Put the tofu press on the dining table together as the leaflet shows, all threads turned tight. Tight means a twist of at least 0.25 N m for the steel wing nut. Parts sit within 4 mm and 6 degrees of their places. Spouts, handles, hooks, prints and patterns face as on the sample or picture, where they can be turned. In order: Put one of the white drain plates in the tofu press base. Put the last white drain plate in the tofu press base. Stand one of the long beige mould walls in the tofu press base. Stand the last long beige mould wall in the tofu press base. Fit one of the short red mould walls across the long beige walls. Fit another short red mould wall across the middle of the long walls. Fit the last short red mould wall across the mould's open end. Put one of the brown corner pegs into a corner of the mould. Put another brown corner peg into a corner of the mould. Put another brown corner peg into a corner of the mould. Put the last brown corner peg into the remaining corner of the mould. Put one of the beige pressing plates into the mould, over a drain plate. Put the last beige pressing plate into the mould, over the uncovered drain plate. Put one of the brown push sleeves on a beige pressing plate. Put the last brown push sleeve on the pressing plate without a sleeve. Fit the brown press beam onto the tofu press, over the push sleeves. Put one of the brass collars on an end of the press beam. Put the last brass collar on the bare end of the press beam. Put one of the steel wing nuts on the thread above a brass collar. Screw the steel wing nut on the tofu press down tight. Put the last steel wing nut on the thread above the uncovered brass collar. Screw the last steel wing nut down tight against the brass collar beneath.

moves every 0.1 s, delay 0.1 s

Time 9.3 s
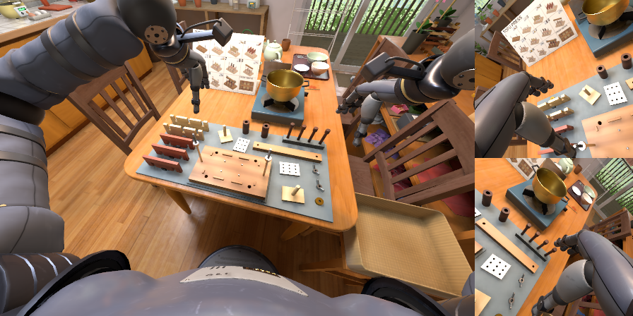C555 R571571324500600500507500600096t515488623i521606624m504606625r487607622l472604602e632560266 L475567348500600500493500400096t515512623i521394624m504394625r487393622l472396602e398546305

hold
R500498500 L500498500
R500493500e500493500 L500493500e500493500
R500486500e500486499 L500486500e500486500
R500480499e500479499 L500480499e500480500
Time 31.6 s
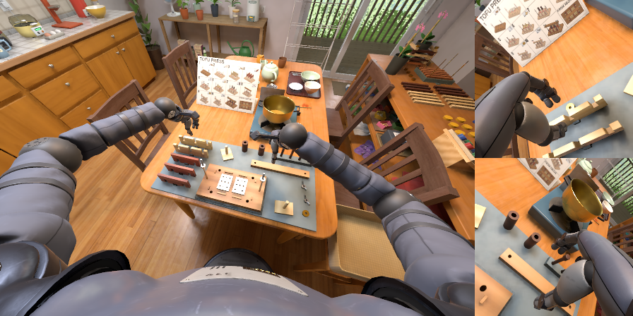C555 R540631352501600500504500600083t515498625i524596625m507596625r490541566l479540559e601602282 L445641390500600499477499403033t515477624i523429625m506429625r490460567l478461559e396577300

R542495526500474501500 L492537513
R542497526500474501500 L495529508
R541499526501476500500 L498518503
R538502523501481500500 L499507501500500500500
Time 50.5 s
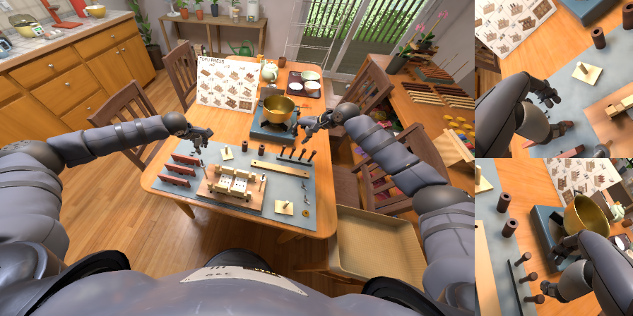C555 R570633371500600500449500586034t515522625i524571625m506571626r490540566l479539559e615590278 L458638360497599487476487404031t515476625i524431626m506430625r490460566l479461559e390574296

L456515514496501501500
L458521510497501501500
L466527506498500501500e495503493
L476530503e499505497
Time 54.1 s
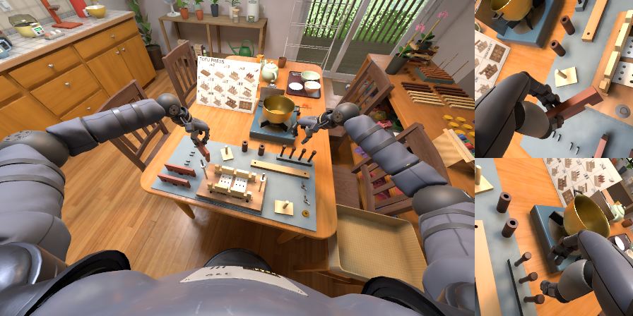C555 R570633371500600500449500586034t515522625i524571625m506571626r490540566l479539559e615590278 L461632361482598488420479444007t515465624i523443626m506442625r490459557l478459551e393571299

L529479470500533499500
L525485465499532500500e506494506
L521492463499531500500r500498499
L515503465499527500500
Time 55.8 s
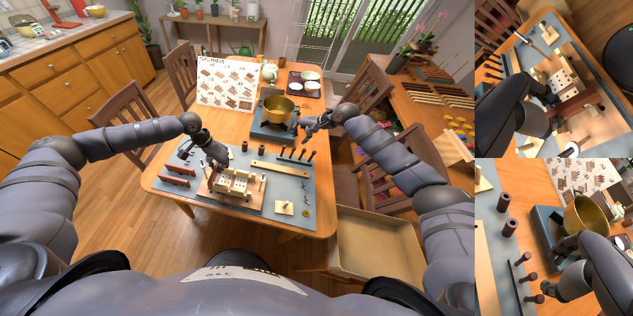C555 R570633371500600500449500586034t515522625i524571625m506571626r490540566l479539559e614590278 L479640335483599503404483521007t515465624i523443626m506442625r490457555l478458551e397577301

L499505500
L500506500
L500506500
L500505499
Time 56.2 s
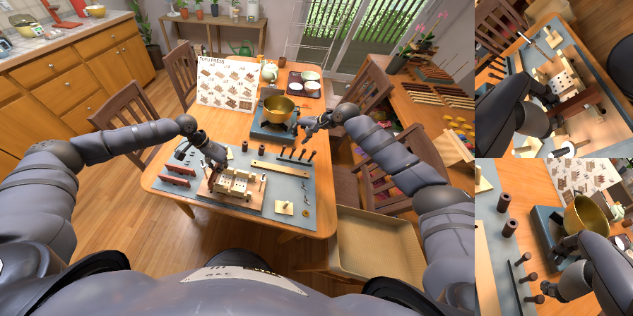C555 R570633371500600500449500586034t515522625i524571625m506571626r490540566l479539559e615590278 L478642335489599501403489520007t515465624i523443626m506442625r490457555l478458551e396579300

L500505499
L500505500
L500505500i498512495
L500505500
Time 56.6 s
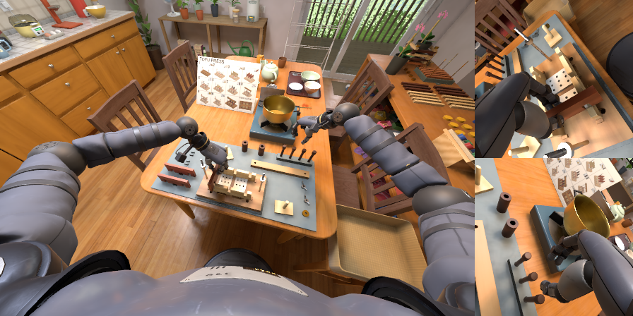C555 R570633371500600500449500586034t515522625i524571625m506571626r490540566l479539559e615590278 L478645335489599501403489520007t515465624i523443626m506442625r490457555l478458551e397580300

L500505500
L500506500
L500506499
L500505499
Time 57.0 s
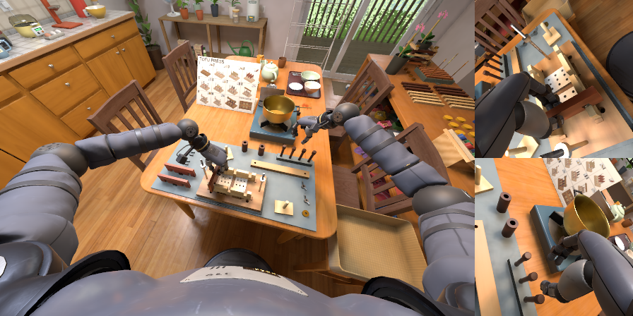C555 R570633371500600500449500586034t515522625i524571625m506571626r490540566l479539559e615590278 L478647335489599501403489520007t515465624i523443626m506442625r490457555l478458551e397581299

L500505500
L500505500
L500505500
L500505500
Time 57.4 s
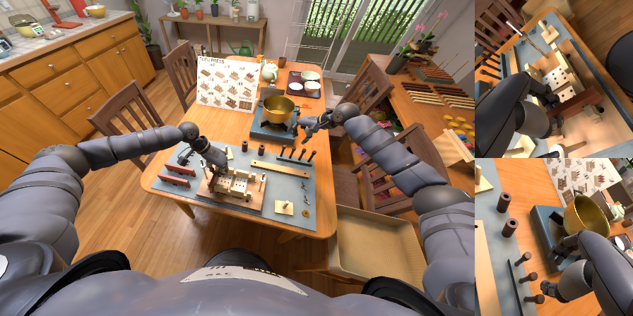C555 R570633371500600500449500586034t515522625i524571625m506571626r490540566l479539559e615590278 L478650335489599501403489520007t515465624i523443626m506442625r490457555l478458551e397582299

L500505500
L499505500
L499505500
L499505500
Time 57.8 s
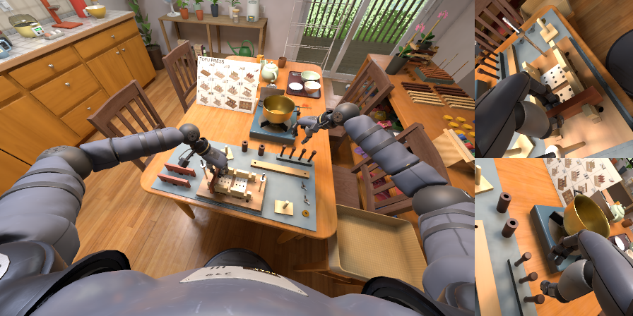C555 R570633371500600500449500586034t515522625i524571625m506571626r490540566l479539559e615590278 L478652335489599501403489520007t515465624i523443626m506442625r490457555l478458551e398583299

L500505500
L500506500
L500506500
L500505500
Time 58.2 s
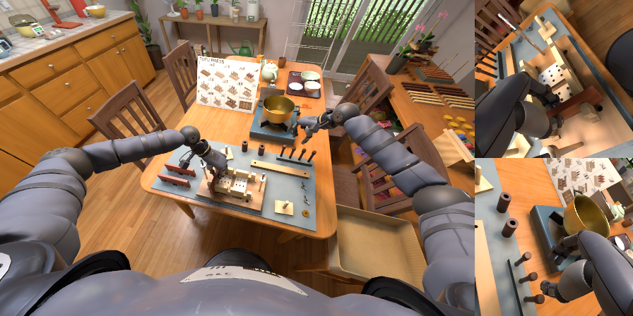C555 R570633371500600500449500586034t515522625i524571625m506571626r490540566l479539559e615590278 L478655335489599501403489520007t515465624i523443626m506442625r490457555l478458551e398584299

L500505500
hold
L500501500
hold
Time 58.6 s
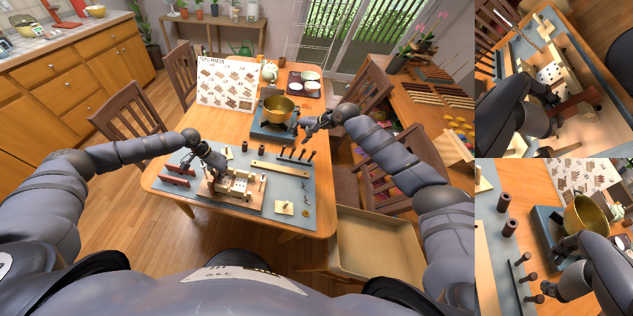C555 R570633371500600500449500586034t515522625i524571625m506571626r490540566l479539559e615590278 L478657335489599501403489520007t515465624i523443626m506442625r490457555l478458551e399585299

hold
Lt502490497i499508497m500505498
L500499500t500498500i500501500m500501500
Lt500501500i500499500m500499500
L500498500t500502500i499497500m500497500
L500497500t500503500i499496500m500496500
L500494500t500506500i500492500m500494500r500501501l500501501
L500483499t500508500i500490500m500492500r500501502l501503503
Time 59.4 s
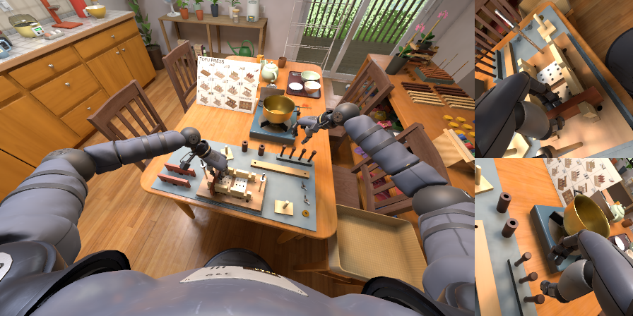C555 R570633371500600500449500586034t515522625i524571625m506571626r490540566l479539559e615590278 L478656335489599501403489520014t515468624i523439626m507438625r490457555l478458551e399585299

L500471499r500502506l501503506e494484503
L499459500m500496500r500501504l501501504
L497451501499498500500r500502506l500500502
L496448501499496500500r500501505l500500502
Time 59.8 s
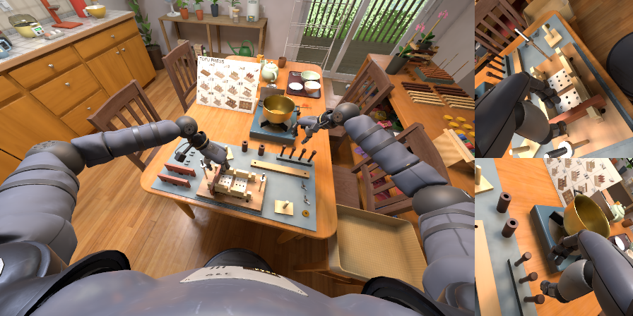C555 R570633371500600500449500586034t515522625i524571625m506571626r490540566l479539559e615590278 L478641335489599501403489520029t515475624i523430626m507431625r490459561l479461556e396579300

L493449502500494500500r500501505
L489453503500490499500r500500502e486477494
L485461505500486499500r500500501l501500502
L481476507500483499500
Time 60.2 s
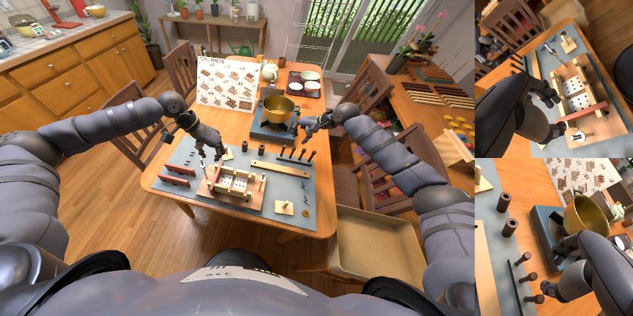C555 R570633371500600500449500586034t515522625i524571625m506571626r490540566l479539559e614590278 L474620336490600500401490507030t515476624i523430626m507431625r490460565l478461557e391570298

L477491508500479498500
L471506509500474498500l500500501
L465518511501469498500
L462524512501466498500
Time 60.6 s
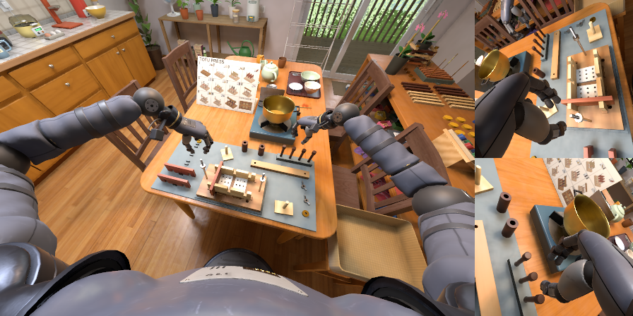C555 R570634371500600500449500586034t515522625i524571625m506571626r490540566l479539559e614590278 L463618340493600497404493472030t515476624i523430626m507431625r490460566l479461559e382566289

L462526512502465498500
L462528511502465498500
L463531511502466499500
L464535511502467499500
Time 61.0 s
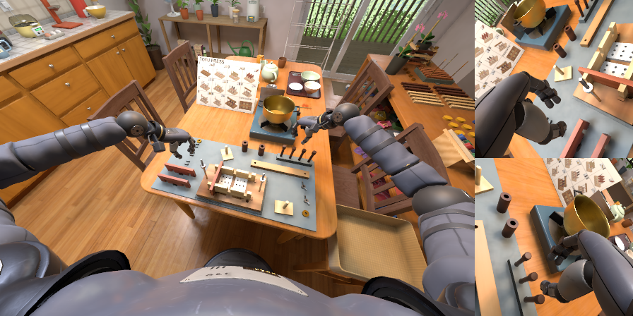C555 R570633371500600500449500586034t515522625i524571625m506571626r490540566l479539559e615590278 L446630345498600497432497427030t515476624i523430626m507431625r490460566l479461559e374567276

L467539511502469499500
L472542509502474500500e501511497
L479543507502480500500
L489536504501488500500
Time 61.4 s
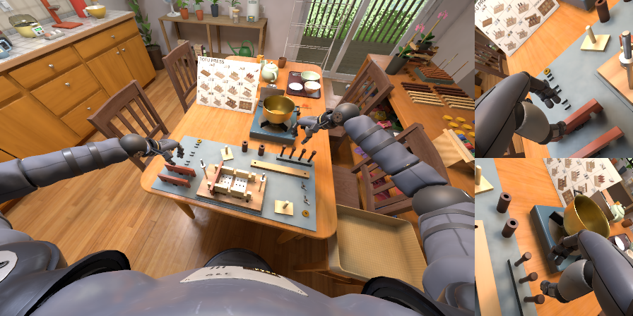C555 R570633371500600500449500586034t515522625i524571625m506571626r490540566l479539559e615590278 L432647350500600499468500405030t515476624i523430626m507431625r490460566l479461559e372571272

L496527501
L500514500501499501500
L500504500
L500500500
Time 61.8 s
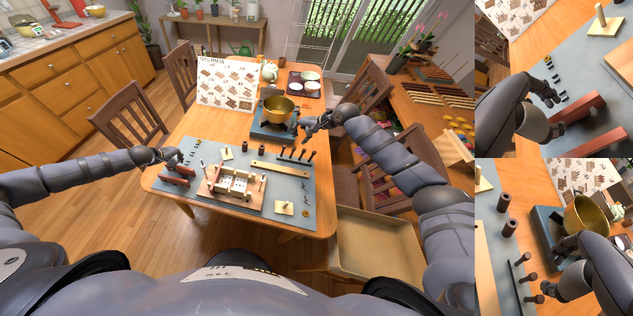C555 R570633371500600500449500586034t515522625i524571625m506571626r490540566l479539559e615590278 L430657350500600500475500403030t515476624i523430626m507431625r490460566l479461559e374576272

hold
L500501500t500496500i501505500m500504500
L500507500t500495500i501506500
L500513501t500495500i500506499m500505500
L500516501t500495500i500507499m500505500
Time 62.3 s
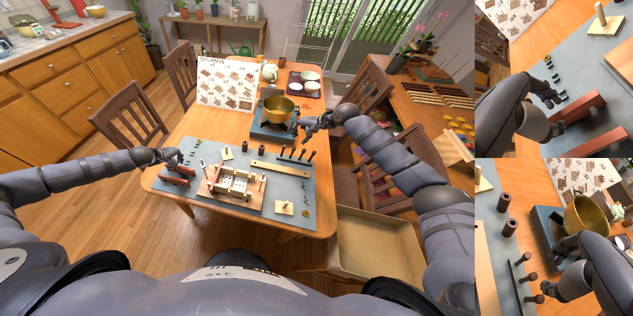C555 R570633371500600500449500586034t515522625i524571625m506571626r490540566l479539559e615590278 L430658350500600501475500403024t515473624i524434626m507434625r490460566l479461559e374577273

L500515500t500496500i500506500m500505500
L500509500t500496500m500505500
Lt500496500i500505500m500505500
Lt500495500i500506500m500505500
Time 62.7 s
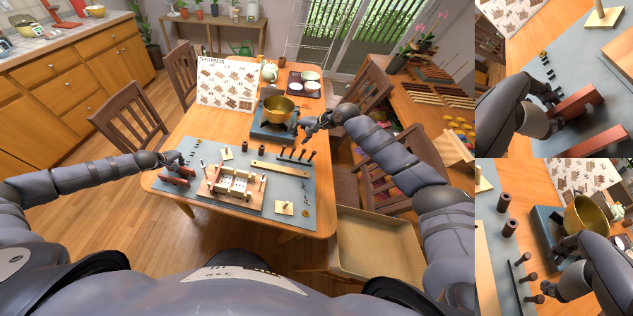C555 R570633371500600500449500586034t515522625i524571625m506571626r490540566l479539559e615590278 L430664351500600500475500403013t515468624i524441626m507440625r490460566l479461559e376580273

Lt501500500i500501500m500505500
Lt501496499i499502499m500501499
Lt501488496i498505498m499504498r500500498l500500498
Lt502481493i498508496m499506496r500500497l501500497
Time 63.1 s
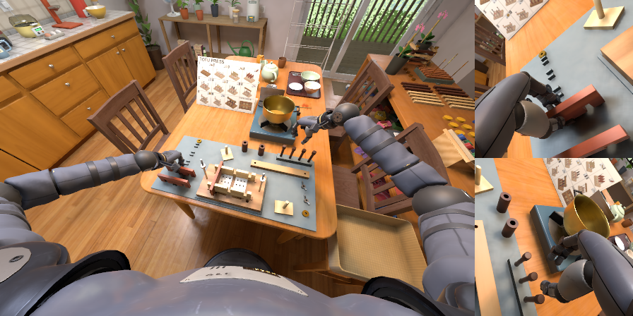C555 R570633371500600500449500586034t515522625i524571625m506571626r490540566l479539559e615590278 L430664351500600501475501403010t515468625i524443626m507443626r490460566l479461559e375580273

Lt502480493i498510496m499508496
Lr500500497l501499497
Lr500500497
L500498500l500500498
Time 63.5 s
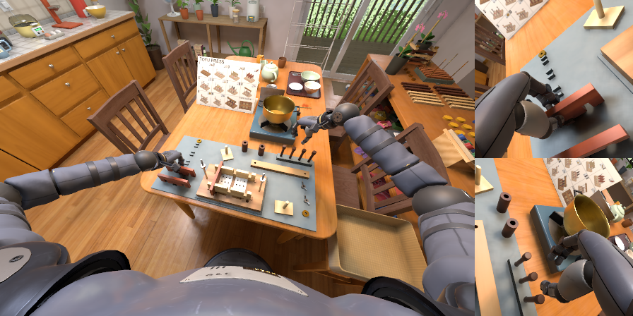C555 R570633371500600500449500586034t515522625i524571625m506571626r490540566l479539559e615590278 L430664351500600500475500403007t515465624i524443625m506443625r490460563l479461556e376580273

L500488500r500500497l500500498
L502476501
L508469506499504500500r500499497l500499498
L515467513499507500500
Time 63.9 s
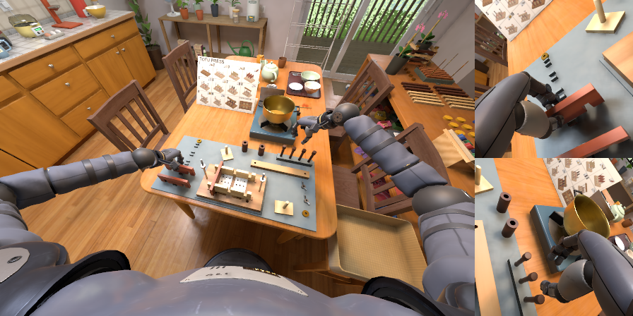C555 R570633371500600500449500586034t515522625i524571625m506571626r490540566l479539559e615590278 L431659351500600501475500403007t515465624i524443625m506443625r490460559l479460554e375578273

L525469520500512500500e508491520
L533473524500516500500t501482493r499499499l500499499e514493527
L539477525500519500500e519495531
L542481522500522500500e523498532
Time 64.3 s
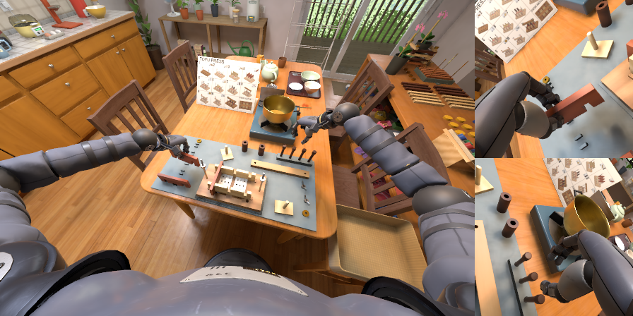C555 R570633371500600500449500586034t515522625i524571625m506571626r490540566l479539559e615590278 L441646359500600500459500409007t515465624i524443625m506443625r490459557l478459552e378574281

L544484518500525500500t502482494m500509496r500499499l500499499
L547486513500527499500
L548488504500530499500
L548490494501532500500
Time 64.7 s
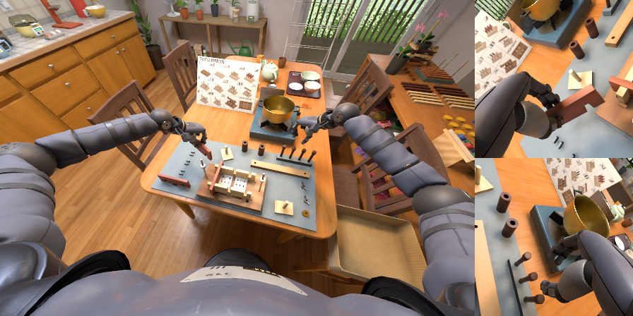C555 R570633371500600500449500586034t515522625i524571625m506571626r490540566l479539559e615590278 L460638367500600499429500430007t514465624i524443625m507443625r490458556l478458551e389574295

L545492483501532500500
L541494472500531500500
L535495464500530500500e514502509
L529497459500528500500e509501506
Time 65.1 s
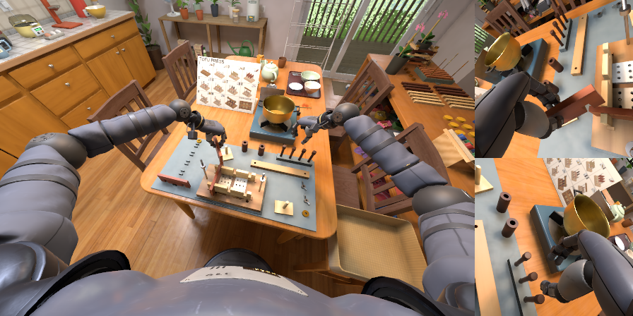C555 R570633371500600500449500586034t515522625i524571625m506571626r490540566l479539559e614590278 L480635360500600500404500471007t514465624i524443625m507443625r490458556l478458551e399576303

L524500455500524499500e506504503
L520502454500522499500e504505501
L515505458500518500500
L511508465499514500500
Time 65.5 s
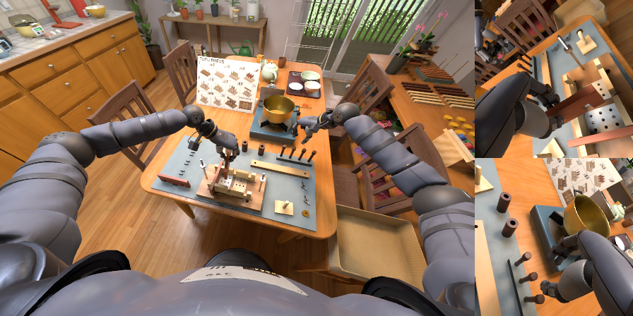C555 R570633371500600500449500586034t515522625i524571625m506571626r490540566l479539559e615590278 L492634341500600501400500510007t514465624i524443625m507443625r490458556l478458551e402577304

L506511478499509500500
L503512489
L501508496500501500500
hold
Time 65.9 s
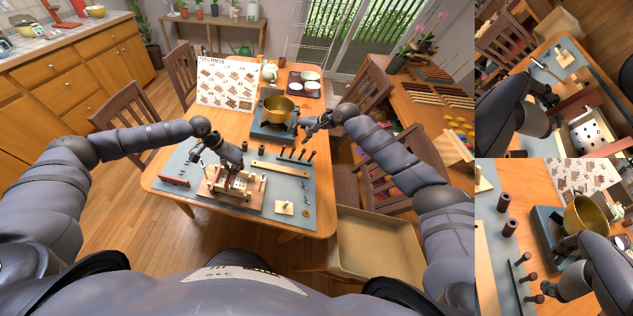C555 R570633371500600500449500586034t515522625i524571625m506571626r490540566l479539559e614590278 L495639331500600500403500524007t514465624i524443625m507443625r490458556l478458551e403580304

L500500500
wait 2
L500502501500498499500
L499503501500497498500
L499504500
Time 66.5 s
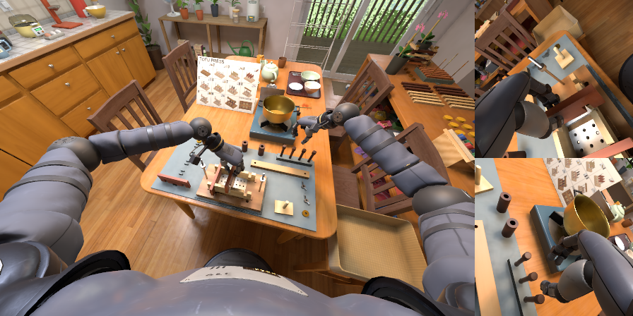C555 R570633371500600500449500586034t515522625i524571625m506571626r490540566l479539559e615590278 L495640331501600500403501523007t514465624i524443625m507443625r490458556l478458551e403580304

L500505500500499499500
L500506500
L500505500
L500505500
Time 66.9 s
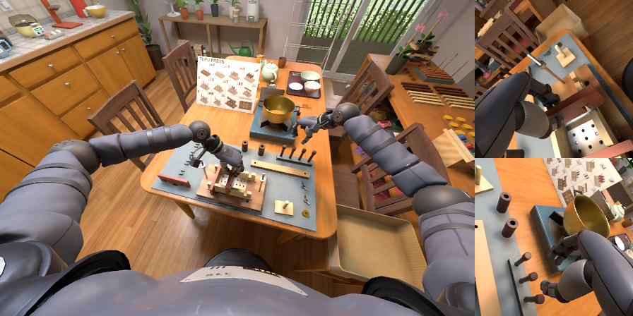C555 R570633371500600500449500586034t515522625i524571625m506571626r490540566l479539559e615590278 L495642331502600500402502521007t514465624i524443625m507443625r490458556l478458551e402582303

L500505500
L500506500
L500505499
L500505499
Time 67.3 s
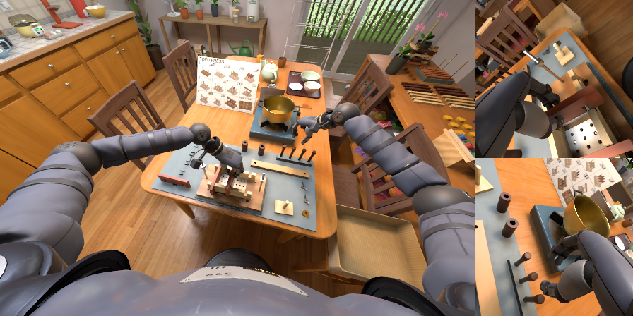C555 R570633371500600500449500586034t515522625i524571625m506571626r490540566l479539559e615590278 L495645331502600500402502521007t514465624i524443625m507443625r490458556l478458551e403583303

L500505500
L500505500
L500505500
L500506500
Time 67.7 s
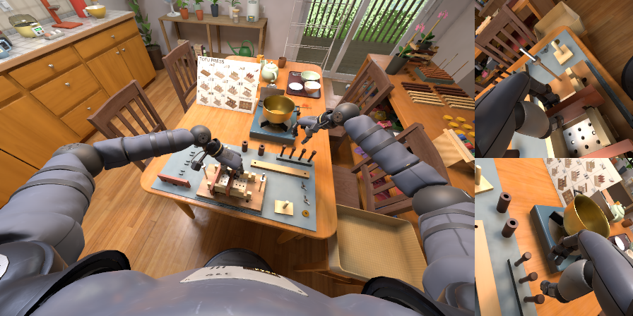C555 R570633371500600500449500586034t515522625i524571625m506571626r490540566l479539559e615590278 L495647331502600500402502521007t514465624i524443625m507443625r490458556l478458551e403584302

L500506500
L500505500
L500504500
L500506499
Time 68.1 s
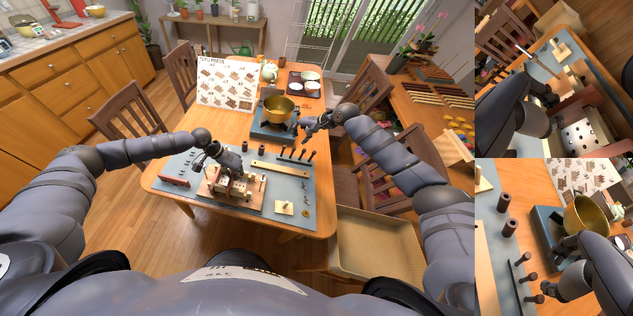C555 R570633371500600500449500586034t515522625i524571625m506571626r490540566l479539559e615590278 L495650331502600500402502521007t515465624i524444625m507443625r490458556l478458551e404586302

L500507500
L500505500
L500505500i499508497m499509495r500499499e501499501
L500505500
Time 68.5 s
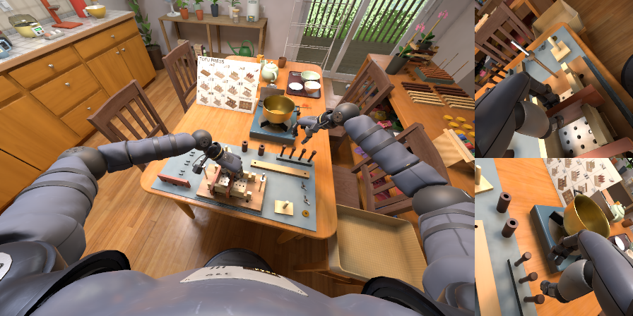C555 R570633371500600500449500586034t515522625i524571625m506571626r490540566l479539559e615590278 L495652331502600500402502521007t514465624i524444625m507443625r490458556l478458551e404587302

L500505500
L500505500
L500506500
L500507499
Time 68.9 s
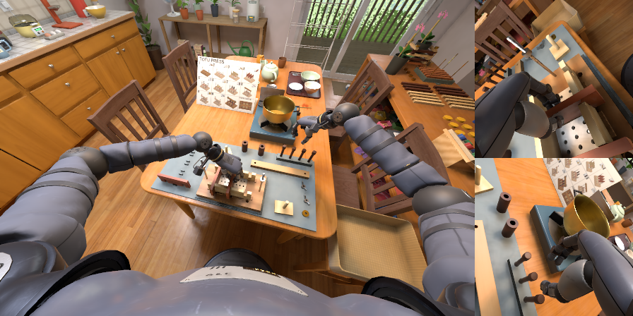C555 R570633371500600500449500586034t515522625i524571625m506571626r490540566l479539559e615590278 L495654331502600500402502521007t515465624i524444625m507443625r490457556l478458551e405587302

L500500500
hold
hold
hold
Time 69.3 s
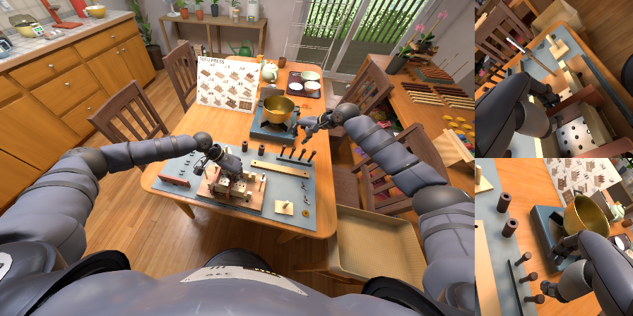C555 R570633371500600500449500586034t515522625i524571625m506571626r490540566l479539559e615590278 L495654331502600500402502521007t515465624i524444625m507443624r490457556l478458551e405587302

hold
hold
L500499500
L499498499500500501500t503481493m499508497
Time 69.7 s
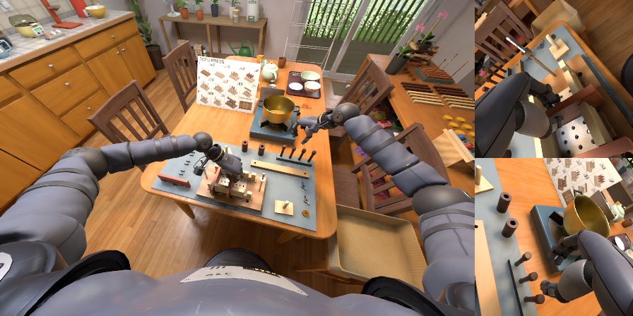C555 R570633371500600500449500586034t515522625i524571625m506571626r490540566l479539559e615590278 L496655331502600500402502521007t515465624i524444625m507443624r490457556l478458551e405587302

L499498498501500502500
L500500498
L500503499
L500505499
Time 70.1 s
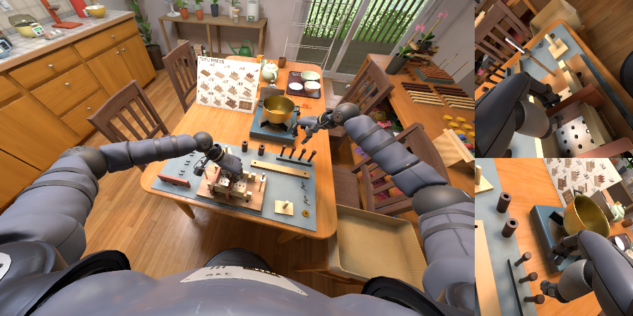C555 R570633371500600500449500586034t515522625i524571625m506571626r490540566l479539559e615590278 L495654331501600501402500521007t515465624i525444625m507443625r490457556l478458551e405587302

L500505499
L500505500
L500504500
L500502500
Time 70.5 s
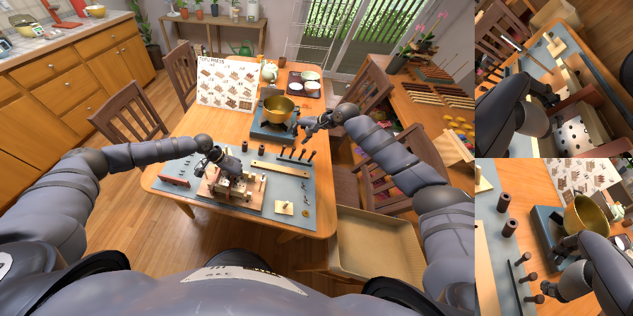C555 R570633371500600500449500586034t515522625i524571625m506571626r490540566l479539559e615590278 L495656330501600501402500521007t515465624i525444625m507443625r490457556l478458551e405588302

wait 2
Lt501490497i499504499m499504498
L500499500t499500500i500501500m500501500
Lt500502500i500499500m500499500
L500499500t500502500i500497500m500497500
